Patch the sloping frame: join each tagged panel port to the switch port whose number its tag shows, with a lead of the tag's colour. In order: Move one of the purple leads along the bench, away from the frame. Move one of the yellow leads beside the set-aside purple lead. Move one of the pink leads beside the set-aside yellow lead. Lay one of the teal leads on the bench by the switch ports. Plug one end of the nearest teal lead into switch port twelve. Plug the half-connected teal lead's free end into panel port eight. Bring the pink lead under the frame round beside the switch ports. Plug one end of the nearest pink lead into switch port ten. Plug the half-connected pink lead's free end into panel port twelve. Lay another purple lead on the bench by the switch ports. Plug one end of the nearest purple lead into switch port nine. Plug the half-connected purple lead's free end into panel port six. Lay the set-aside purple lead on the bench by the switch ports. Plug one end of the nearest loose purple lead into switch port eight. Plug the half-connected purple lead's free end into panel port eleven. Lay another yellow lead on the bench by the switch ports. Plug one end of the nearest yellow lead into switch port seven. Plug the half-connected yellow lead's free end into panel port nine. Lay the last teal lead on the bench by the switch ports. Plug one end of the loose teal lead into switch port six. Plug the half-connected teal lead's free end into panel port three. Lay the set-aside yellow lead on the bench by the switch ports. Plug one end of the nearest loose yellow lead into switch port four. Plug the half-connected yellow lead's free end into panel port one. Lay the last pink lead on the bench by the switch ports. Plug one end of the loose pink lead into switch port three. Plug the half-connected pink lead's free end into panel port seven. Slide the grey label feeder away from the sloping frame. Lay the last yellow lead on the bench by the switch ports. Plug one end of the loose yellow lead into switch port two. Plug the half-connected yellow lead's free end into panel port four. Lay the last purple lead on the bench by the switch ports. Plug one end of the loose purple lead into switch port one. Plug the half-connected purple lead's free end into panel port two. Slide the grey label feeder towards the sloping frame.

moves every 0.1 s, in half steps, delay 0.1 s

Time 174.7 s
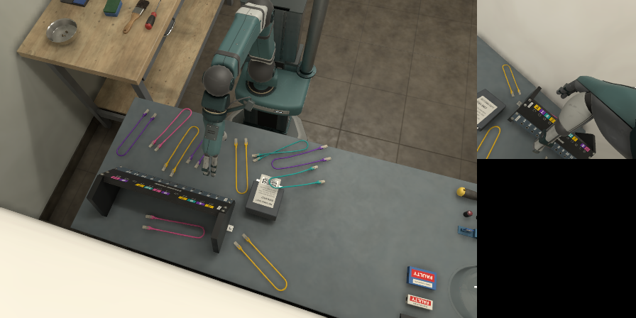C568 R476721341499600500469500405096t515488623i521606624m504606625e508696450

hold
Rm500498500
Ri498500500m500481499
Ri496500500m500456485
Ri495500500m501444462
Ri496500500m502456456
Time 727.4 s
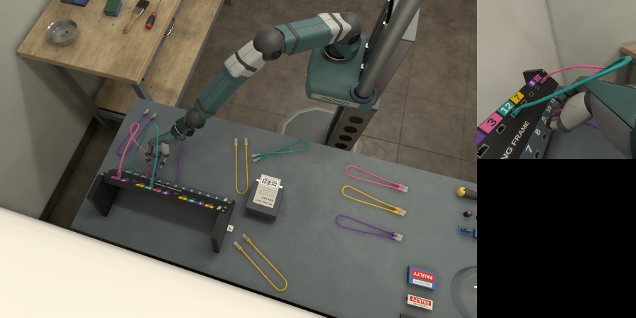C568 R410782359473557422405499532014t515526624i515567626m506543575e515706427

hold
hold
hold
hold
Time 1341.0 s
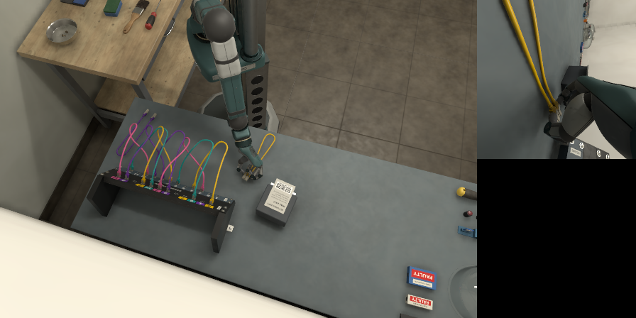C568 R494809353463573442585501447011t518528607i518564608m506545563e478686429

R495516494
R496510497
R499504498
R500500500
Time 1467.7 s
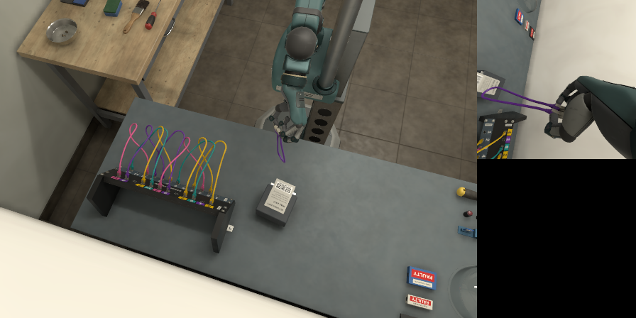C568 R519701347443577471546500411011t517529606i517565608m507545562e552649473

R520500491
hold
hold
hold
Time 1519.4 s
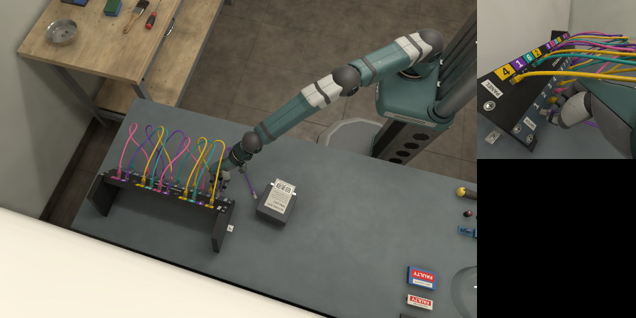C568 R469795338492579439404509525002t514534625i516557626m506545562e576725405

R500502496t502518494i503483494
hold
hold
R500502496
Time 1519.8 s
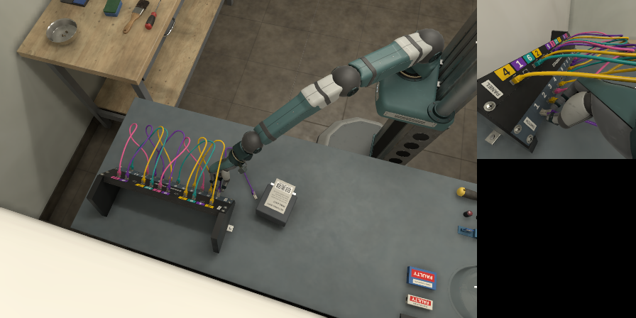C568 R469795338492579439404509525001t514535625i516557626m506545562e576726405

hold
hold
hold
R501504497495502504500
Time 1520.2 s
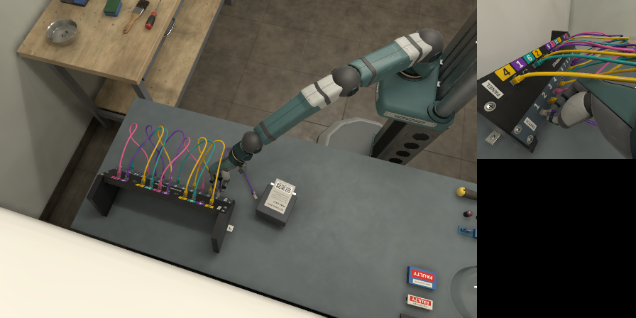C568 R469795338492579439404509525001t514535625i516557626m506545562e576726405

R503504496492504506500
R503504496490504507500
R503504496490504507500
R503504496490504507500
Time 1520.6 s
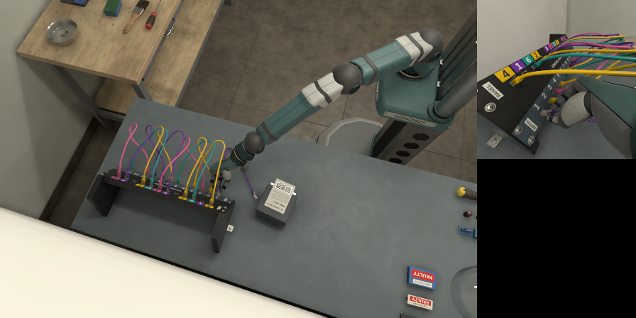C568 R469795338488576436404507527001t514536624i516557626m506545562e576723405

R503504496490504507500
R503506496488504508500
R503506496490504507500
R503504496494502505500
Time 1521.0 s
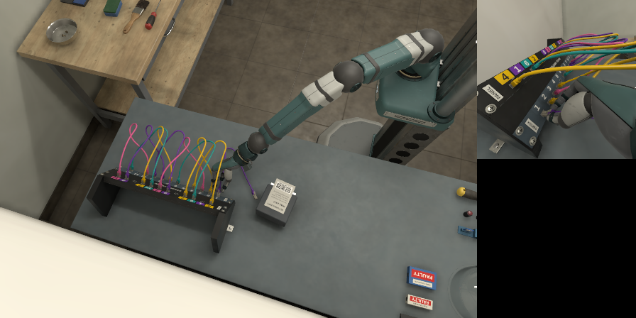C568 R469795338481569430405504530000t514536624i516558626m506545562e577720405

hold
hold
R500504496498500501500
R502504495496500502500
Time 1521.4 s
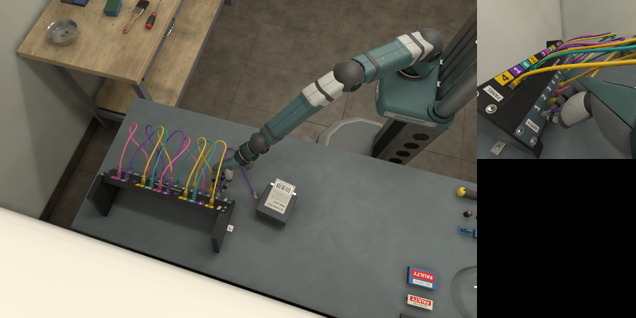C568 R469795338480567429405503530000t514536624i516558626m506545562e577720405

R501504493496502502500
R501502493495502503500
R501502493
R499502494496500502500
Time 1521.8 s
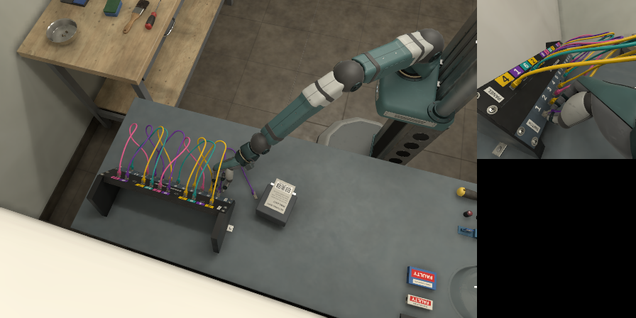C568 R469795338478565427405503531000t514536624i516558626m506545562e577720405

R499504494496500502500
hold
hold
hold
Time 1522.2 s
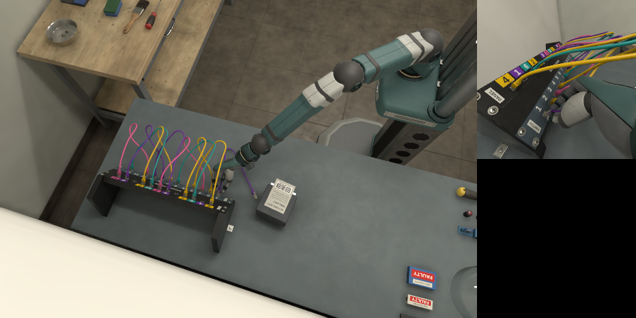C568 R469795337477564426405502532000t514536624i516558626m506545562e577720405

hold
hold
hold
R500502496i503482493
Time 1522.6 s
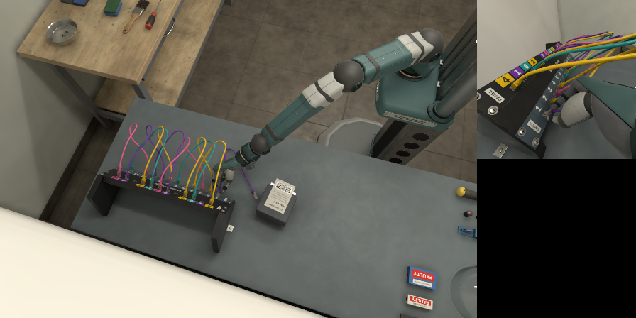C568 R469795337477564426405502532000t514536624i516558626m506545562e577720405

R499502498t502512496i502486495m500500502
Rt502503499i501497498m500500504
Rt501495500i500504499m500497508
R502502499499500503500t501494500i500506499m500499507
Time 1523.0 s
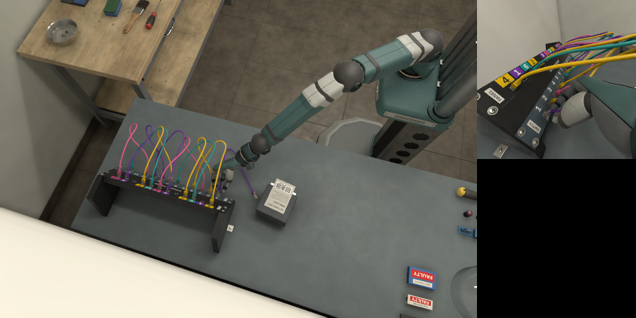C568 R469795338477564426405502532002t515535624i516559626m506545565e577720405

R502502504495502504500t500494500i499506499m500500506
R503502507494502505500i499505500m500500505
R502502510494502505500t500499500i499505500m500500506
R503502512496502506500m499501506
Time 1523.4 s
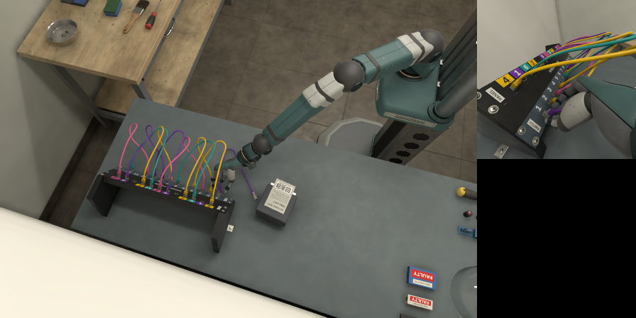C568 R470795338475561425405501532008t515529624i516562625m507543571e577719405

R501504513495502504500i499504501m499502506
R501504513495502504500
R501504511
R499504507498502501500
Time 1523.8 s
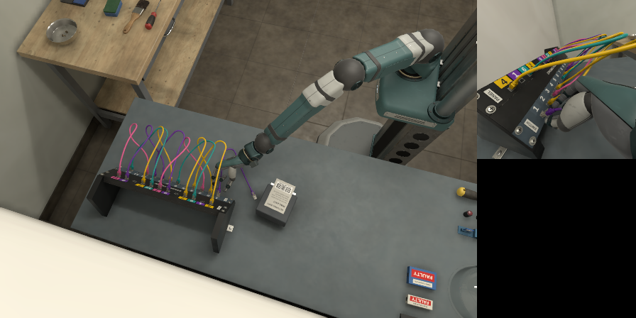C568 R470795340472558424406497533010t515529624i515565625m506544577e577718406

R501504502i499501500
Ri499500500
R500502500t500505500i500496500m500500498
Ri500495500m500499497
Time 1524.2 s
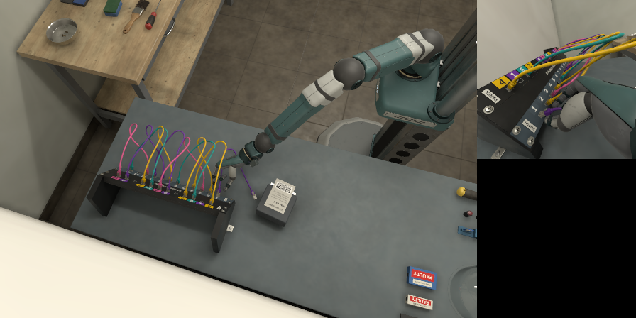C568 R470795340471557423406497534010t515530624i515565625m506544578e577718406

Ri501494500
Rt500504500i501494500
Rt500504500i501494500
Rt500504500i501494500
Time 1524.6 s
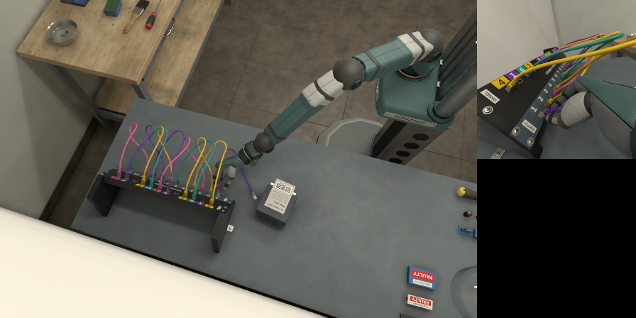C568 R470795340471557423406498534001t515535624i516559626m506543575e577718406

Rt500504500i500499500
Rt500502499i500495498
Rt500507498i501491497m500500498
Rt501510497i502486496m501500497
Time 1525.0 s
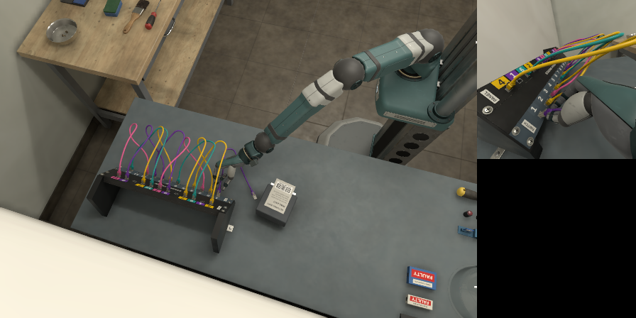C568 R470795340471557423406498534000t515537625i516557626m506543575e577718406

Rt501511497i502486496
Rm500500497
Rm500500497
R500498496t501511496i502487495m500500497
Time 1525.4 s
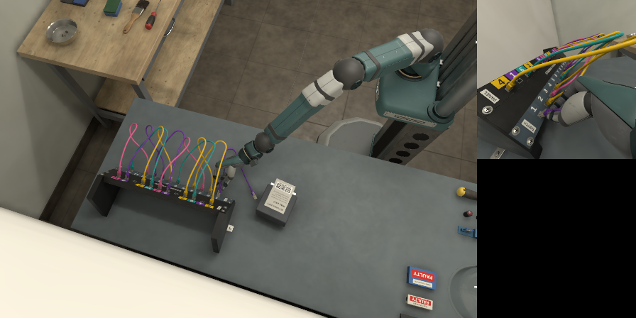C568 R470795340471557423406498534000t515539624i516556626m507543572e577718406

R499496494m500500497
R500494491
R498494492498500501500m500500497
R498496492
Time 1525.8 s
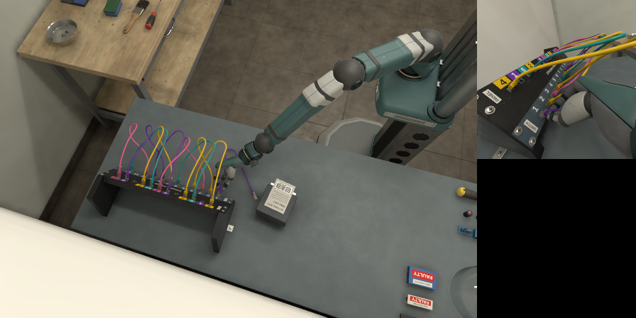C568 R470795340472558423406498533000t514538624i516555626m506543568e577718406

R498500492500500500500m500500497
R498502492
R497502493
R497502493m500501498
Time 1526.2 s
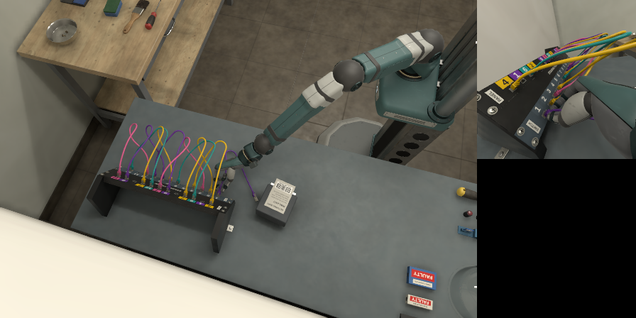C568 R469795338472557423406498533000t514538624i516555626m506544565e577719405

R498504492500500500500
hold
hold
R497504495
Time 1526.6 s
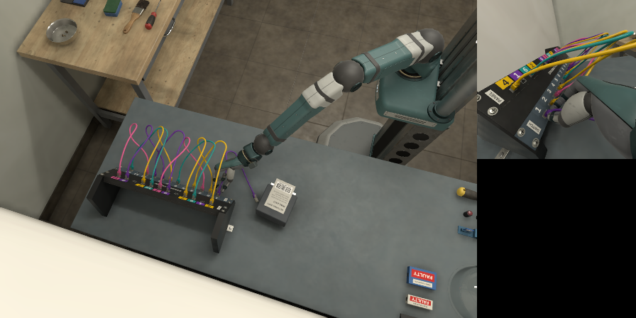C568 R469795338472557423406498533000t514538624i516555626m506545563e577720405

R498502496
R500500500
R500498504
hold
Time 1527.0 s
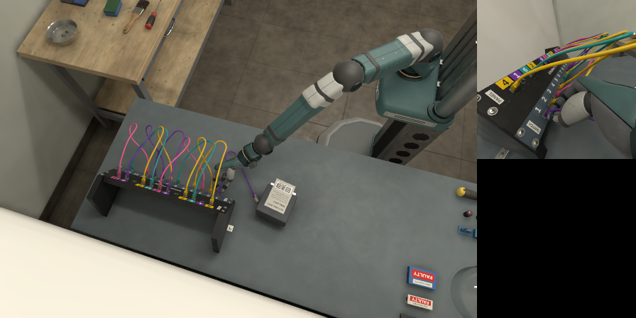C568 R469795338472557423406498533000t514538624i516554626m506545563e577719405

Rt502510497i502490497
R501498502t502507498i501493498
Rt502506498i501494498m500500501
Rt502505499i501495498
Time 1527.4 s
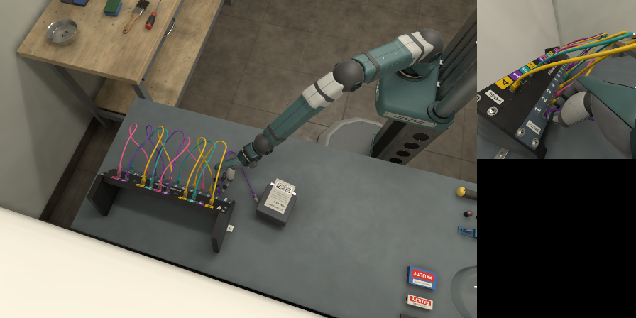C568 R469795338472558423406498533000t514538624i516555626m506545563e577719405

Rt501500499i500500499m500498503
Rt501493500i499508500m500499507
Rt501490500i499511500m500499505
Rt501490500i499512500m500500505
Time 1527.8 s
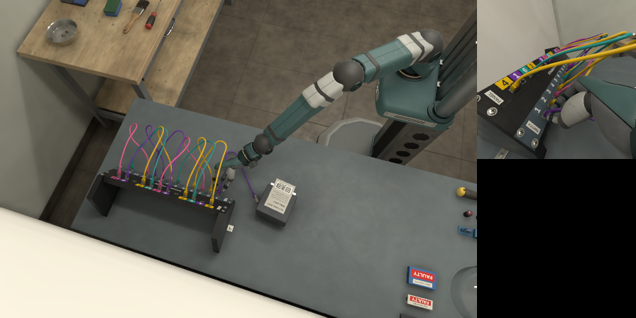C568 R469794338472557423406498533002t515534624i516558625m507543568e577719405

Rt500494500i499507500m500500504
Rt500498500i499506500m500500505
Ri499506500m499501505
R498496501m499501506
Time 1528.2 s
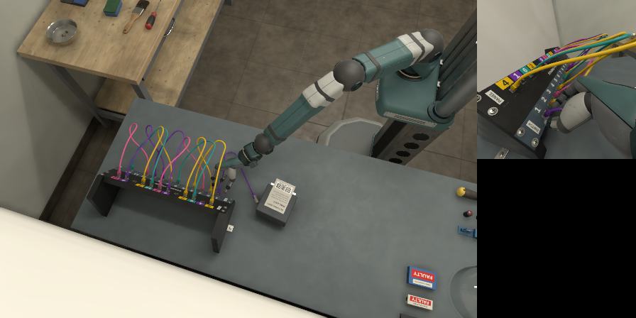C568 R470794338472557423406498533012t515526624i516564625m507543572e577719405

R501484502i499506501m499501506
R504468503i499507501
R509452505i499506501
R513450505
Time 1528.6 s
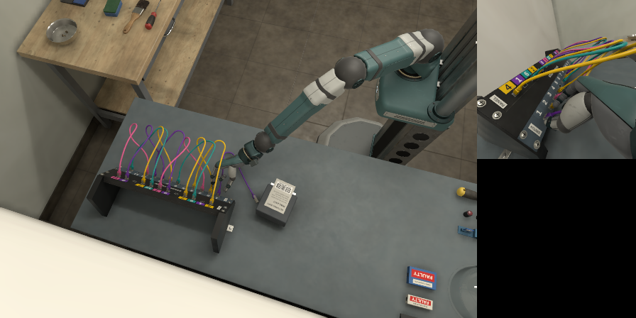C568 R470790339472557423406498533015t515527624i515569625m506544578e578716405

R515458504i500498500m500500499
R512470503i500496500m500500498
R505484502
Rm500500498
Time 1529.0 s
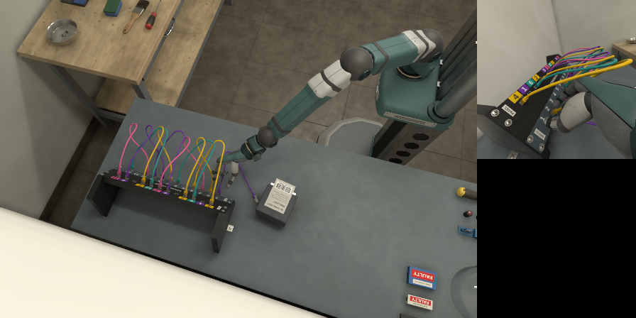C568 R473782340472557423406498533015t515527624i515568626m506544577e580707407

Rm500500498
hold
hold
R518500500t500501500i500499500
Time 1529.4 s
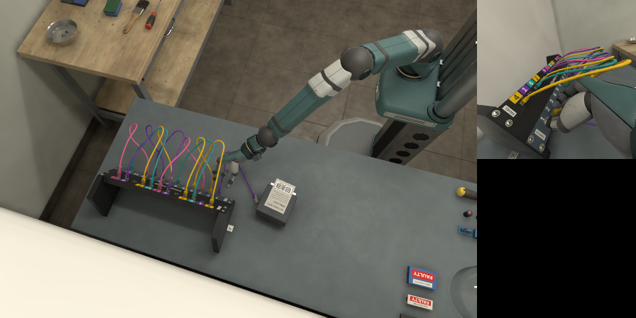C568 R473782340472557423406498533014t515527624i515567626m506544575e580706407

R537502503500498500500
R552500507
R559500508500496500500
R562502506500496500500
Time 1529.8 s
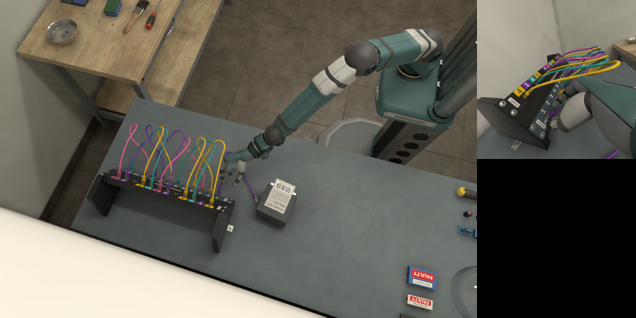C568 R480782341473557422405498532013t515527624i515566626m506544575e582701407

R563504503500496500500
R565502502500496500500
R569502501500496500500
R577502495500494500500
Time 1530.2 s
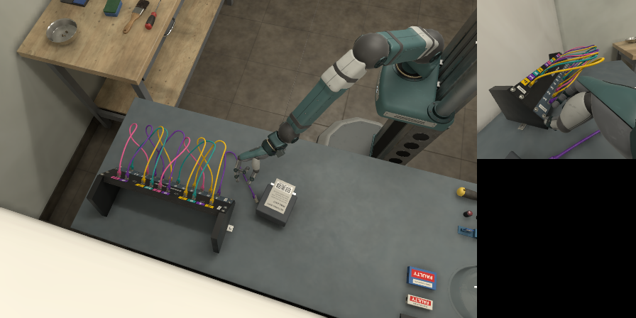C568 R494783342475557422404498529013t515527624i515566626m506544575e587693407

R586502486497492499500
R601500475496490500500
R615500463494486501500
R626500458494484501500
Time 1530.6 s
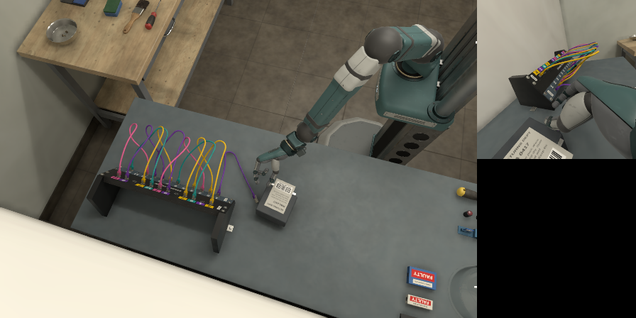C568 R513783339480555419403498523013t515527624i515566626m506544575e593686406

R628500457494482501500
R629498455494482501500
R631500454493480499500
R631500454493480499500
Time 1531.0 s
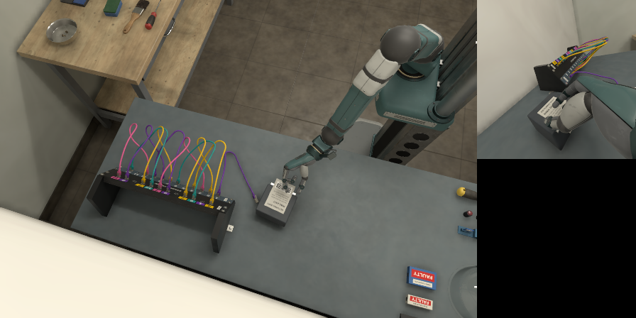C568 R536783332488552415401498513013t515527624i515566626m506544575e601680401

R631500454493478499500
R631498454493478499500
R631500454493476499500
R633500453493476499500
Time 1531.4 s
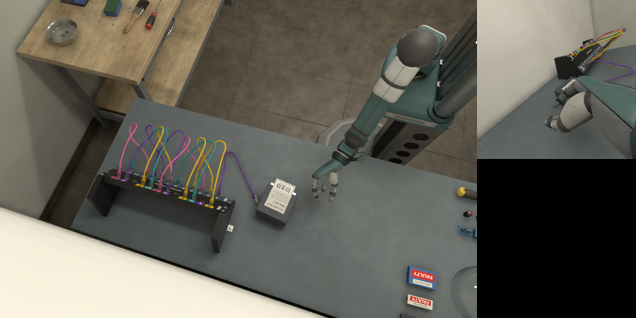C568 R566782323503547412400499496013t515527624i515566626m506544575e610678395

R631500454493474499500
R631500454494474496500
R631500454494474496500
R631498454494474496500
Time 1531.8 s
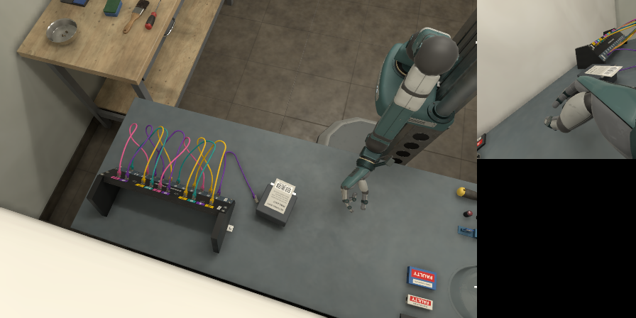C568 R590782315517544412402499481013t515527624i515566626m506544575e620677389

R632500456494474496500
R630500457494474496500
R624500457494474496500
R608498462495478498500
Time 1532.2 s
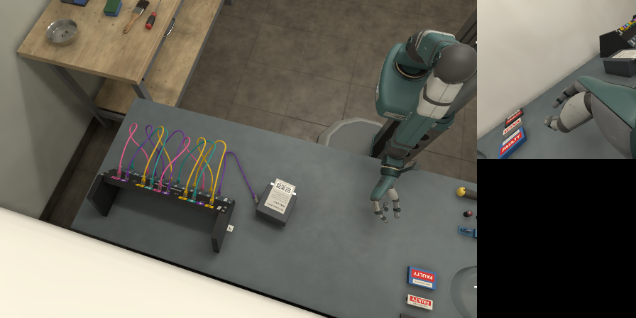C568 R620782306536539415408501462013t515527624i515566626m506544575e632679383

R592498470495482498500
R569500478496486497500
R548500484498490496500
R525500493
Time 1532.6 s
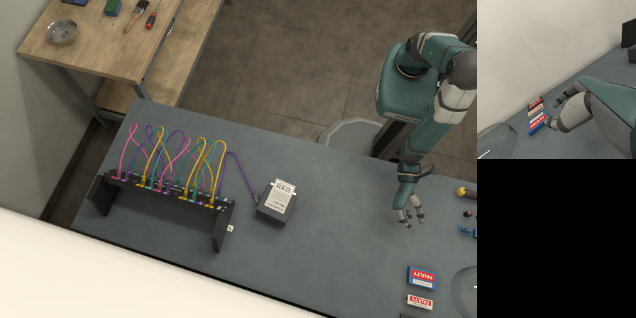C568 R637782300546536419413501451013t515527624i515566626m506544575e640680379

hold
hold
hold
B502500500
B507500500
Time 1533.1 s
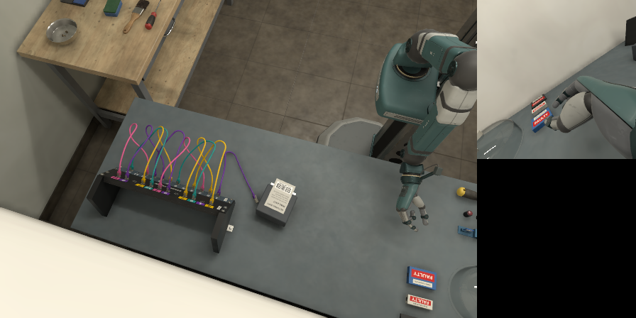C568 R639782300548535419414501450013t515527624i515566626m506544575e642680379

B515500500
B523500500
B531500500
B539500500
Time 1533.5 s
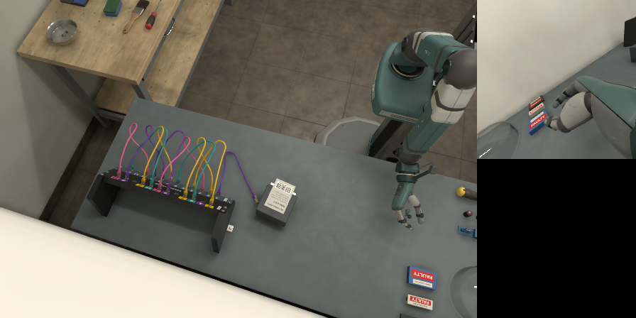C568 R634782301547535419414501450013t515527624i515566626m506544575e636680380

B546500500
B552500500
B557500500
B562500500
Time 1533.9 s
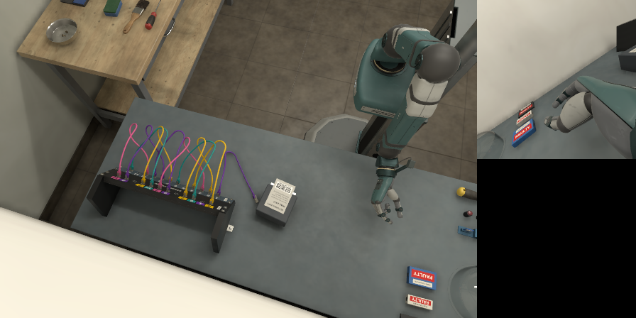C568 R617782307547535419414501450013t515527624i515566626m506544575e619680386

B567500500
B571500500
B573500500
B574500500
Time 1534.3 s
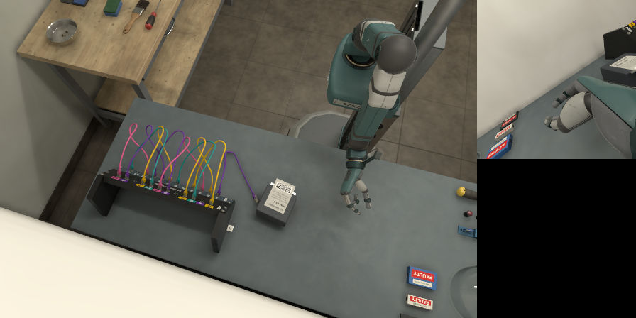C568 R591782315547535419414501450013t515527624i515566626m506544575e593680395

B574500500
B574500500
B573500500
B572500500
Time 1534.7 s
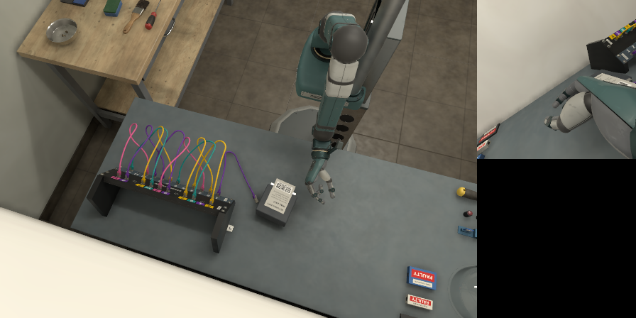C568 R561782325548535419414501450013t515527624i515566626m506544575e564680404

B569500500
B565500500
B560500500
B555500500
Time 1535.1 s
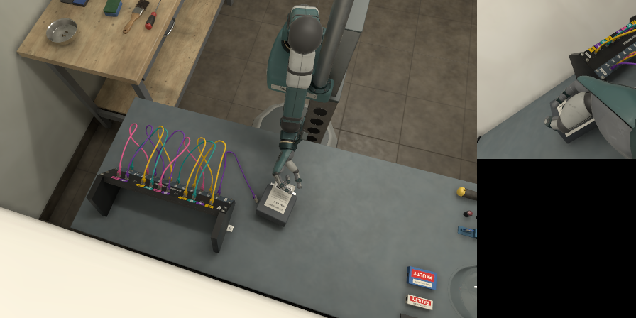C568 R534782334548535419414502450013t515527624i515566626m506544575e536680413

B549500500
B543500500
B536500500
B528500500
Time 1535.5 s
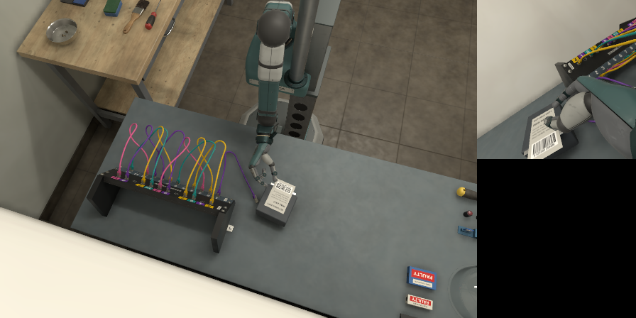C568 R514782341548535419414502450013t515527624i515566626m506544575e516680420

B520500500
R502500499 B512500500
B507500502
B512500510
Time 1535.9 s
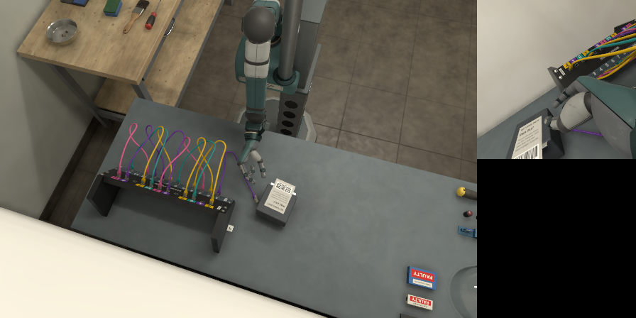C568 R505782344548535419414501450013t515527624i515566626m506544575e508680423

B526500523
B537501532
B537501531
R502500499 B524500520
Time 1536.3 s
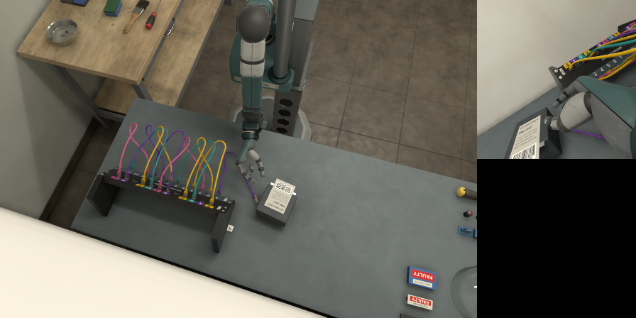C568 R504782345552535422416501445013t515527624i515566626m506544575e502680424

R505500497
hold
hold
hold
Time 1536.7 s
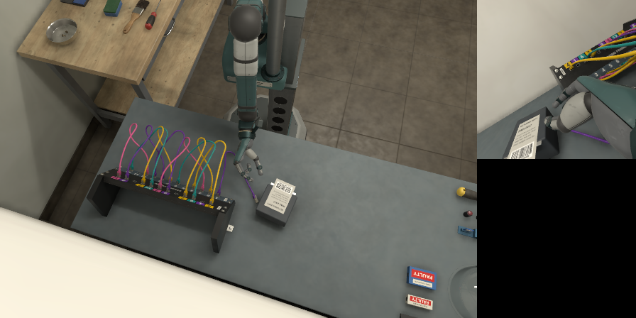C568 R503782346555535424418502442013t515527624i515566626m506544575e498681425

hold
hold
hold
R496516500
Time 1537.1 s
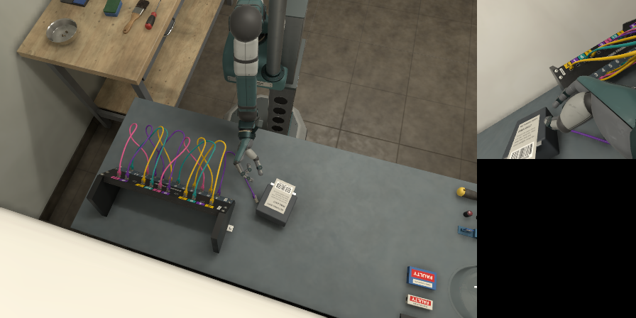C568 R503782346554535424418501442013t515527624i515566626m506544575e498680425

R490534498500502500500
R487550495
R486556493500502500500
R489556492
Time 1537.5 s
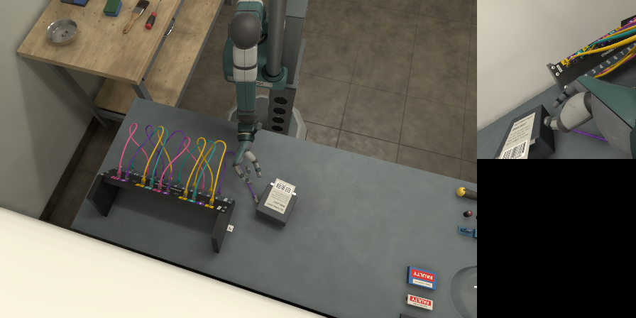C568 R501788345554535423418501443013t515527624i515566626m506544575e497686421

R496550491
R500546491
R502544490
R502540490
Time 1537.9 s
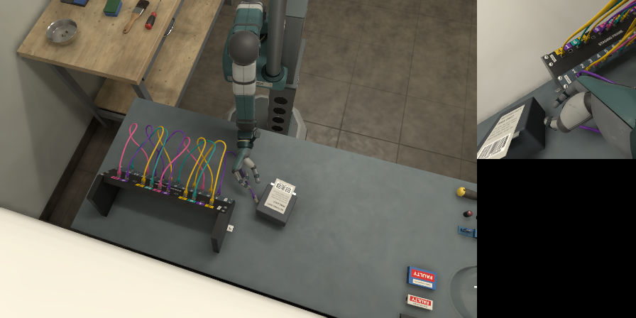C568 R500798343553535423417501444013t515527624i515566626m506544575e497696415

R501534493
R501520497
hold
R500500500
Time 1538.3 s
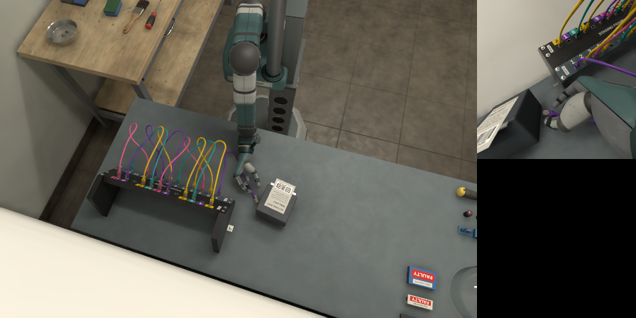C568 R501806342553535423418501443013t515527624i515566626m506544575e497703412

hold
hold
hold
R500504487
R502508472
